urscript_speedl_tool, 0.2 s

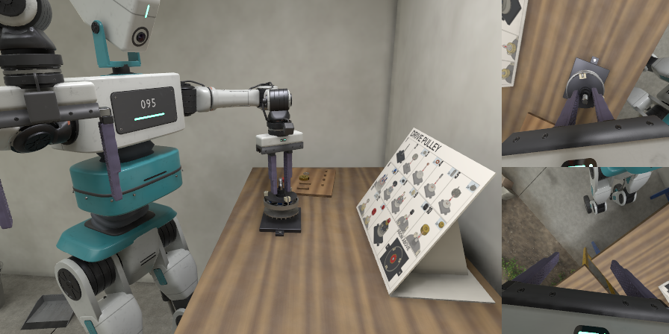R -275 172 419, 0 100 0, 82 0 57, 128. L 73 345 883, 0 100 0, -94 0 -35, 33. Camera 1273, -1 30 95, 100 5 0

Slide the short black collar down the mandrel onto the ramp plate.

speedl(in_tool([0.000, 0.000, 0.000, 0.00, 0.00, 0.00]), a=5) # right
rq_move(0) # right
speedl(in_tool([0.000, 0.000, 0.000, 0.00, 0.00, 0.00]), a=5) # left
rq_move(180) # left
